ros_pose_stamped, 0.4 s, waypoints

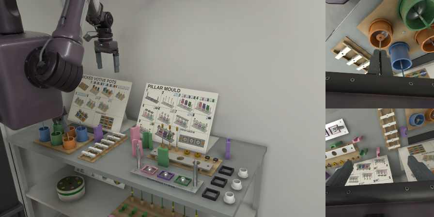R 471 85 421, 0 0 -100, 0 100 0, 110. L 326 276 110, 26 -17 -95, 55 83 0, 2. Base. Camera -325 -970 729, 69 63 -37, 67 -75 -3
right_pose: {position: {x: 0.4714, y: 0.0854, z: 0.4209}, orientation: {x: 0.000, y: -1.000, z: 0.001, w: 0.001}}
right_gripper: {position: 0.1100}
left_pose: {position: {x: 0.3258, y: 0.2763, z: 0.1098}, orientation: {x: 0.285, y: 0.945, z: -0.045, w: 0.151}}
left_gripper: {position: 0.0019}
base: {forward: 0.0000, left: 0.0000, turn_left: 0.000}

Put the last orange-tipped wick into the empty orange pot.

right_pose: {position: {x: 0.4717, y: 0.0855, z: 0.4209}, orientation: {x: 0.000, y: -1.000, z: 0.002, w: 0.001}}
left_pose: {position: {x: 0.3258, y: 0.2765, z: 0.0899}, orientation: {x: 0.285, y: 0.945, z: -0.044, w: 0.151}}
left_gripper: {position: 0.0000}
base: {forward: 0.0001, left: -0.0001, turn_left: 0.000}
